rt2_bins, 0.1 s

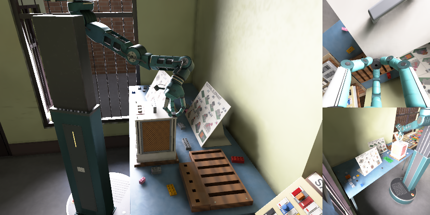R -65 -521 1056, 0 0 -100, 80 -61 0, 22, tips 0 -19 152, 16 10 151, -17 10 152. Base. Camera -1011 -712 1565, 86 23 -44, 26 -97 -1

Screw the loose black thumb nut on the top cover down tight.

0 128 128 128 128 128 134 216 128 126 129 130 129 129 126 129 129 128 128 128
